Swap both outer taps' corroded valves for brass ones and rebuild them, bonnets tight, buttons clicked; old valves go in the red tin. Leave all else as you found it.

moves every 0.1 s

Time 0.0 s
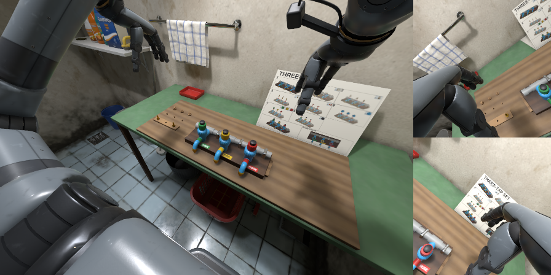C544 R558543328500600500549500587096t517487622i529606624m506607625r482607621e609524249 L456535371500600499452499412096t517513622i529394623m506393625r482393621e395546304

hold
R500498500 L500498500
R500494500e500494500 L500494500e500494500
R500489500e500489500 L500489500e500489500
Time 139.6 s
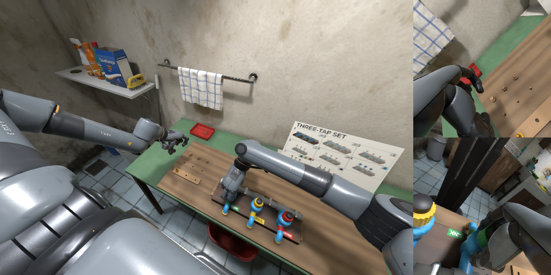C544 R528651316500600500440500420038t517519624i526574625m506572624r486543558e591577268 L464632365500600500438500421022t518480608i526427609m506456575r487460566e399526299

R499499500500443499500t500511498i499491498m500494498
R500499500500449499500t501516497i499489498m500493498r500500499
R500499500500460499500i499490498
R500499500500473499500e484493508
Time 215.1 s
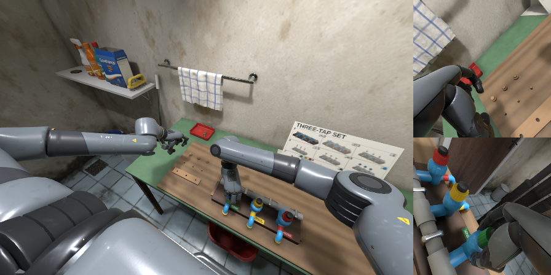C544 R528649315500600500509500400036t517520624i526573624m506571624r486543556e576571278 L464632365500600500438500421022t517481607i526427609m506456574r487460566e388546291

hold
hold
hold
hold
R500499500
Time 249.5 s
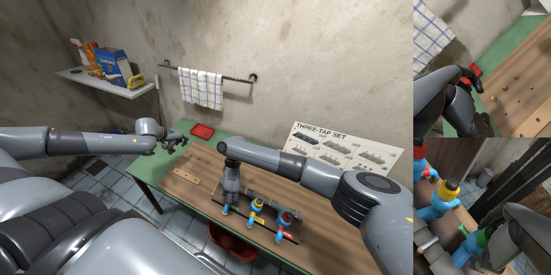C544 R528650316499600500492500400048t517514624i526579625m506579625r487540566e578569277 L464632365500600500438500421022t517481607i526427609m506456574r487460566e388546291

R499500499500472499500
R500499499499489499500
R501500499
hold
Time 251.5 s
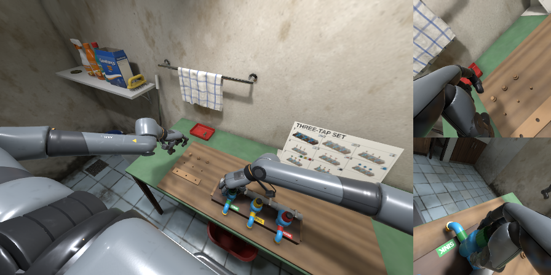C544 R528651316501600499401501511037t517520624i526575625m506572624r487541558e606565259 L464632365500600500438500421022t517481607i526427609m506456574r487460566e388546291

R501499500501537501500i499493499r500501499
R500499499500533501500r500501499e513505482
R499499498500533501500t501512498i499491499m500495499r500501499
R499499498500537501500i499492499
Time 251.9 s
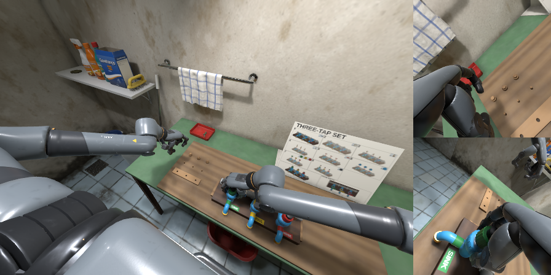C544 R528651316500600499419501559037t516520623i526574625m506572624r486542556e611567251 L464632365500600500438500421022t517481607i526427609m506456574r487460566e388546291

R500500498501541500500t502515497
R500500498501546500500t502513498
R499500499500552500500t502512498i499493498e481555479
R499501499500555500500t502510499i499494499m500496499
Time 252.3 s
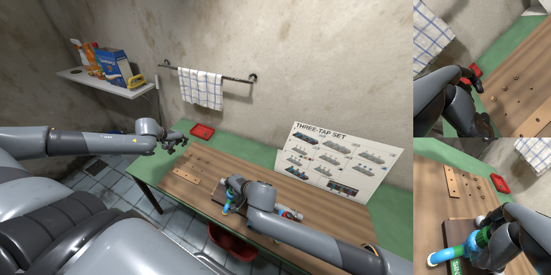C544 R528651316499600499478501598037t516520623i526574625m506572625r486543556e608590239 L464632365500600500438500421022t517481607i526427609m506456574r487460566e388546291

R499501499500556499500t502509499m500497499
R499501499500556499500e454540508
R499501500500556499500t502510498
R499501500500549499500
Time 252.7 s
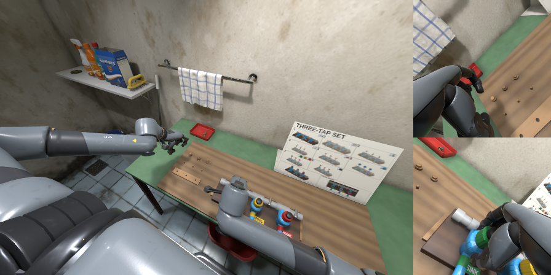C544 R528651316499600500557500582037t516519624i526573625m506571624r486543556e590608241 L464632365500600500438500421022t517481607i526427609m506456574r487460566e388546291

R499501499499538499500e460518510
R499501500499523499500t503512498
R499501500499509499500t503514498i499494499m500496499
Rt504514498i499493499
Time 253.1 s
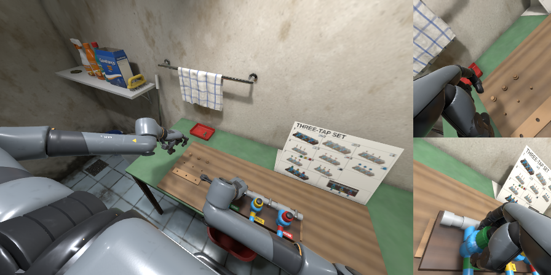C544 R528650316500600500578500563037t516519623i526573625m506572624r486543556e579613243 L464632365500600500438500421022t517481607i526427609m506456574r487460566e388546291

hold
Rt503513498
R500501501500500500500t502511498i499494499m500497499
Rt501505500i500497500m500499500
R500500500499498500500t501500500i500501500m500501500
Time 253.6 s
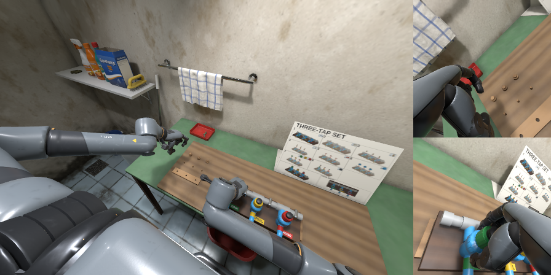C544 R528650316500600501577500563038t516518624i526574625m506572624r486543556e579613243 L464632365500600500438500421022t517481607i526427609m506456574r487460566e388546291

R500501500499494500500t500499500
R500501500500489500500t500499500i500502500m500502500
R500500500500478500500t500498500i500502500m500502500
R500499500500466499500t500496500i500504500m500504500
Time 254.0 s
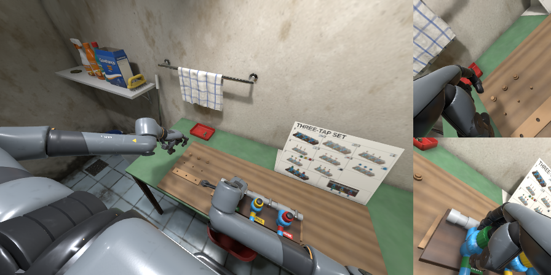C544 R528651316500600500559500581042t516517624i526576625m506574624r486543556e584611241 L464632365500600500438500421022t517481607i526427609m506456574r487460566e388546291

R501499500500456500500t500497500i500504500m500505500r500499504e544474493
R501500500500449500500r500499505
R501499500500445500500r500500506e546460493
R500499500500444500500m500501500r500499506
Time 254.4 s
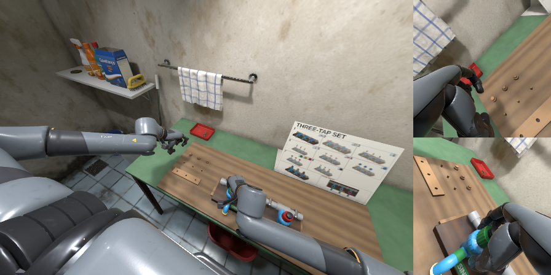C544 R528651316501600500487500599048t516514624i526579625m506579624r487542562e602597239 L464632365500600500438500421022t517481607i526427609m506456574r487460566e388546291

R500499501500444501500r500499505
R499499501499444501500e523439521
R500498501500452501500
R501497502500463501500r500500501
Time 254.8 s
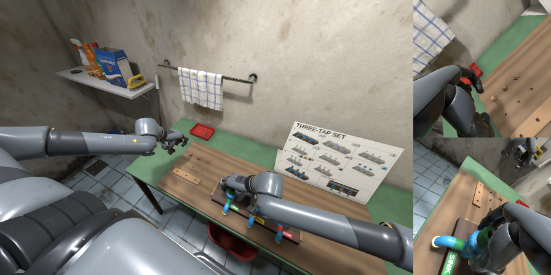C544 R528651315501600500423501563049t516514624i526579625m506579625r487541566e612575246 L464632365500600500438500421022t517481607i526427609m506456574r487460566e388546291

R500499502500468501500
R501499502500470500500e488461529
R501499502500471499500e488486519
R499499501499469500500e489508512
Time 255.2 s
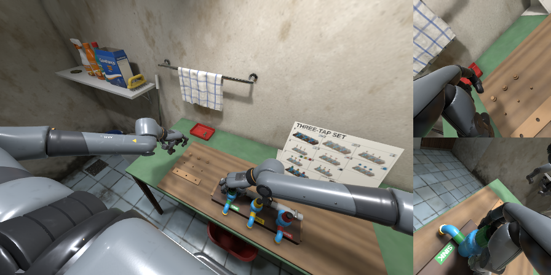C544 R528651316501600501403501523049t516514624i526579625m506579625r487541567e609560257 L464632365500600500438500421022t517481607i526427609m506456574r487460566e388546291

R499500500499468500500
R499500499499462500500
R498499499499453499500
R497500499499447499500e464512528
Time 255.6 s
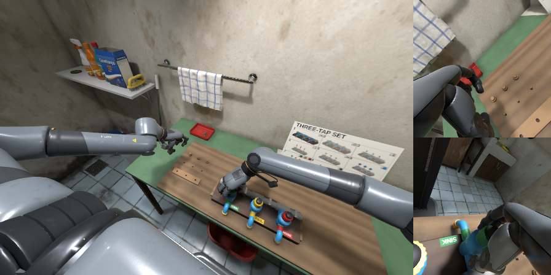C544 R528651316500600500408500462049t516514624i526579625m506579625r487541567e601568263 L464632365500600500438500421022t517481607i526427609m506456574r487460566e388546291

R497500499500444499500
R498500499500444499500e456502529
R499500499499444499500
R499500499500446498500e458497521
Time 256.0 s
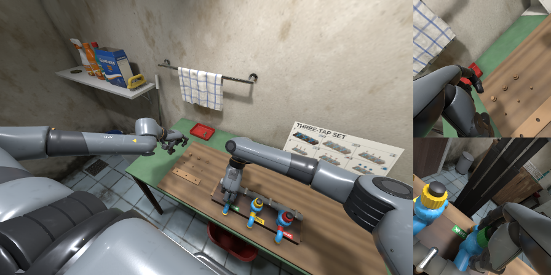C544 R527651316499600500466499406049t516514624i526579625m506579625r487541567e584570275 L464632365500600500438500421022t517481607i526427609m506456574r487460566e388546291

R499500498500450498500
R500500499500462498500
R500500500500482499500
R501500500500495499500
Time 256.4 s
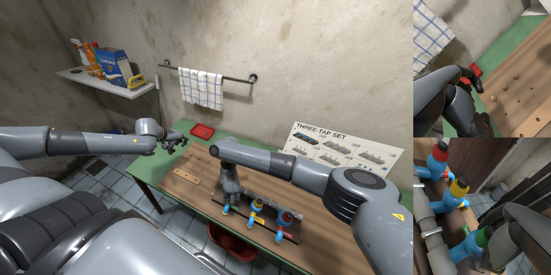C544 R527651316499600500509500400049t516514624i526579625m506579625r487541567e574569279 L464632365500600500438500421022t517481607i526427609m506456574r487460566e388546291

hold
hold
hold
R499500500500501500500t500503500i500496500m500497500
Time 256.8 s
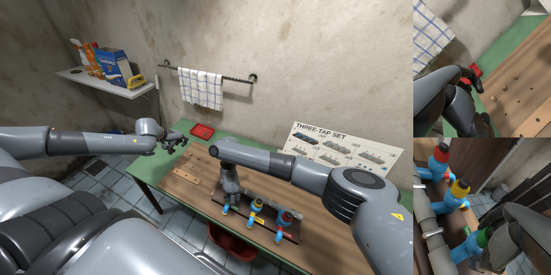C544 R527651316500600500509500400049t516514624i526579625m506579625r487541567e573569279 L464632365500600500438500421022t517481607i526427609m506456574r487460566e388546291

R500500500500503500500t500505500i499494500m500495500
R501500500500505500500m500495500
R501500500500507500500t500505500i500498499m500496500
R500500500500512500500t501502500i500497499m500499500e507497498
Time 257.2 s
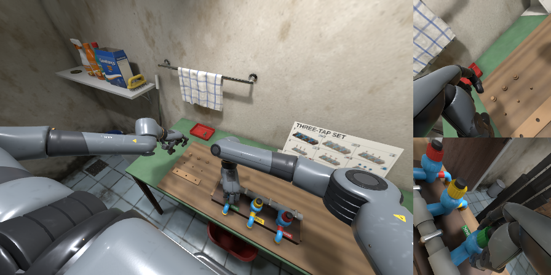C544 R527651316500600500500500400040t516518624i526575625m506573624r487541567e574569279 L464632365500600500438500421022t517481607i526427609m506456574r487460566e388546291

R500499500500520500500t501509499i499493499m500497499r500500498
R500499501500531500500t502513498i499491499m500495499r500500497
R501500501500542501500t501507498i500494499m500498499
R501499501500549501500t501509498i499492499m500496499r500500497e537501481
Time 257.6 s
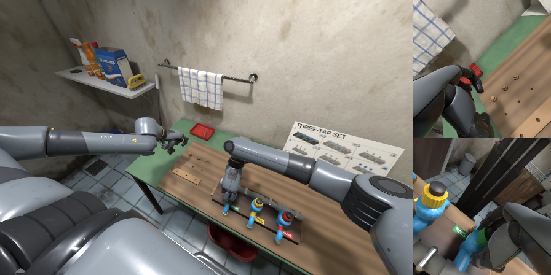C544 R528651316501600500459500409037t516520623i526574625m506572624r487541564e583570275 L464632365500600500438500421022t517481607i526427609m506456574r487460566e388546291

R502499501500553501500t501510498i499491499r500500497
R502499501500555501500t502513498i499490499m500495499e543495472
R502499501500555501500t502515497i499489498m500494498r500500497
R502499500501551501500t502516497i499488498m500493498e535486473
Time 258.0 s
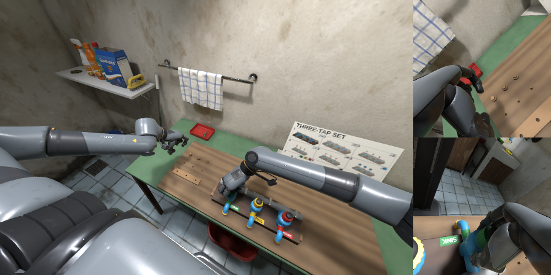C544 R528651316501600499403500476036t516521623i526574625m506571624r487541560e600568264 L464632365500600500438500421022t517481607i526427609m506456574r487460566e388546291

R502499500501547500500i499489498m500494498r500501497e526476481
R501499501501542501500t502513498i499490498m500495499
R501499500501535501500t502512498i499491498m500496499r500501498
R501499499500530501500t502511498r500501498e511497487
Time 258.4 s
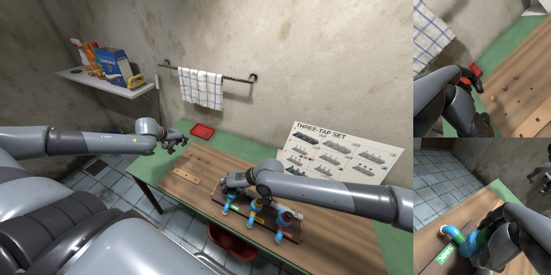C544 R528651316501600500406501534036t516520623i526574625m506571624r487542557e608559258 L464632365500600500438500421022t517481607i526427609m506456574r487460566e388546291

R500499499500530501500t502509499i499493499m500497500e513524477
R500499498500534501500t502507499i499494499m500498499r500501499
R500500498500539500500t502508499i499493499
R500500498500544500500m500498499
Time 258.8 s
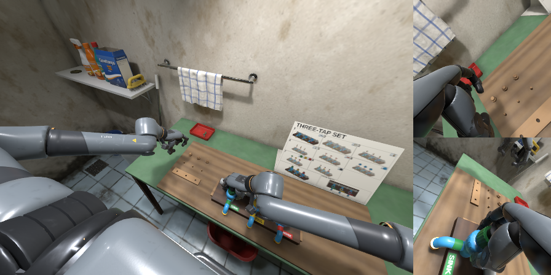C544 R528651316500600499437501577037t516520623i526574625m506572624r486543556e612574246 L464632365500600500438500421022t517481607i526427609m506456574r487460566e388546291

R500500498501550500500e484564469
R500501498501554500500t502510498m500497499
R500501498500556500500
R499501499500556499500
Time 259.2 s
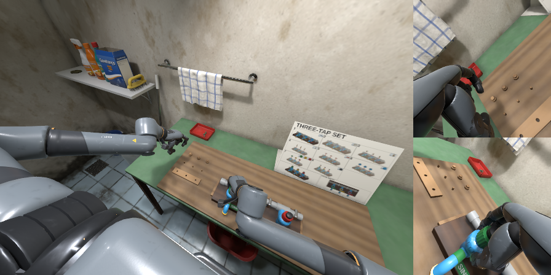C544 R528651316499600500511500599036t516520623i526574625m506572624r486543556e602599237 L464632365500600500438500421022t517481607i526427609m506456574r487460566e388546291

R499501499500556499500t502511498i499491498m500496499e449538510
R499501499499553499500t502513498
R499501499499543499500t502514498i499491498m500496499
R499501499499529499500
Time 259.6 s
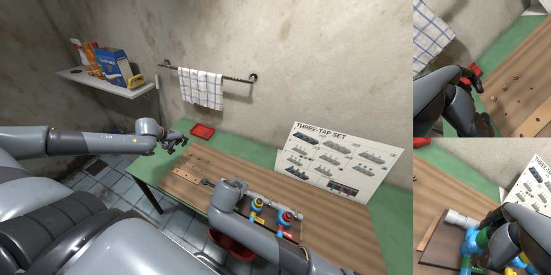C544 R528651315499600500572500569036t515520623i526573625m506571624r486543556e582613240 L464632365500600500438500421022t517481607i526427609m506456574r487460566e388546291

R499501499499515499500t503514498
Rt504513498i499492499
Rt504512498i499493499m500497499
R500501500t503508499i500494499m500499500
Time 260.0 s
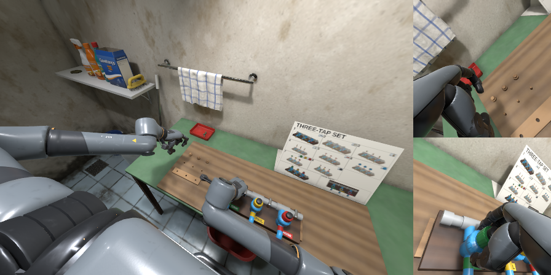C544 R528651315500600500578500563036t516520623i526574625m506571624r486543556e577614242 L464632365500600500438500421022t517481607i526427609m506456574r487460566e388546291

Rt502509499
Rt501505500i500496500
R500501500500499500500t500501500i500499500m500499500
R500501500500496500500t500499500i500501500m500501500
R500501500500491500500t500499500i500502500e512495500
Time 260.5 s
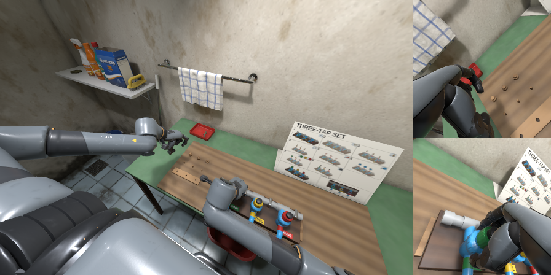C544 R528651315500600500575500566039t516518624i526575625m506572624r486543556e578614241 L464632365500600500438500421022t517481607i526427609m506456574r487460566e388546291

R500501500500483500500t500498500i500502500m500502500
R501500500500471500500t500498500i500502500m500503500
R501499500500460500500t500496500i500504500m500506500r500499503e542478492
R501499500500451500500i500503500m500506500r500498506
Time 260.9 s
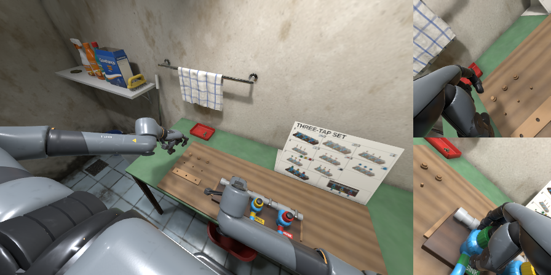C544 R528651316501600500536500593046t516515624i526578625m506577624r487542558e590608240 L464632365500600500438500421022t517481607i526427609m506456574r487460566e388546291

R501499500500446500500t501499500m500504500r500498507
R501499501500444501500r500499506e543457496
R500498501500444501500r500499505
R500498501500444501500
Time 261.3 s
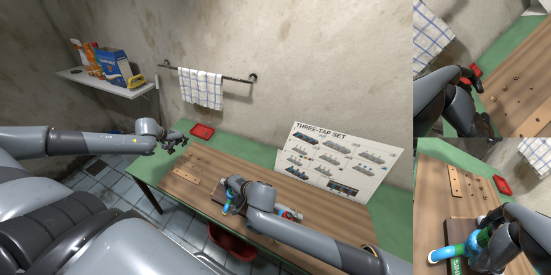C544 R528651315501600499455501589048t517515624i526579625m506579624r487540566e608591239 L464632365500600500438500421022t517481607i526427609m506456574r487460566e388546291

R499498501500448501500
R500497502500458501500e507441532
R500498502500466501500
R501499503500470501500
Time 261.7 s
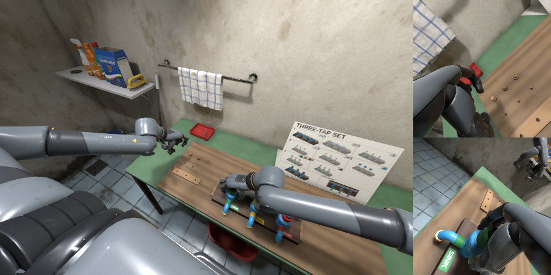C544 R528651316500600500412500547048t517515624i526579625m506579624r487540566e611567251 L464632365500600500438500421022t517481607i526427609m506456574r487460566e388546291

R501499502500470500500
R500499502500469499500e487493518
R498499500499468499500
R498499499499465500500
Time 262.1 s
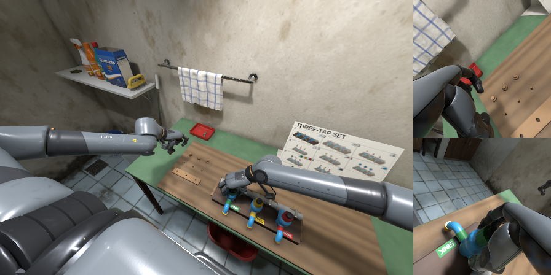C544 R528651316501600500400501502048t517515624i526579625m506579624r487540566e606562259 L464632365500600500438500421022t517481607i526427609m506456574r487460566e388546291

R498499500499456500500
R498500499499448500500
R497500499499444499500e460509529
R497500500500444499500
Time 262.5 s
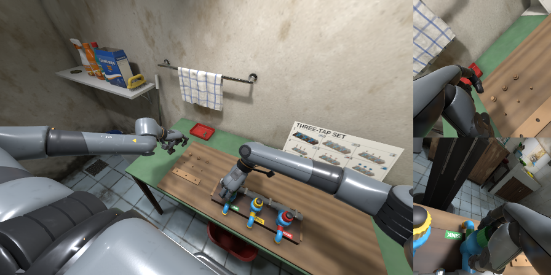C544 R528651316500600501426500432048t517515624i526579625m506579624r487540566e594569268 L464632365500600500438500421022t517481607i526427609m506456574r487460566e388546291

R497500499500444499500e454499528
R498500498500445499500
R499499498500448498500
R500500499500457498500e471496512
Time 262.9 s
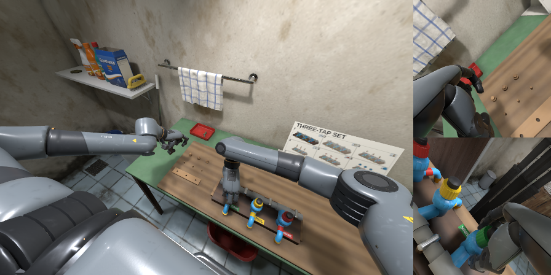C544 R527651316499600500495500400048t517515624i526579625m506579624r487540566e577569278 L464632365500600500438500421022t517481607i526427609m506456574r487460566e388546291

R500500500500476499500
R500499500500492499500
hold
hold
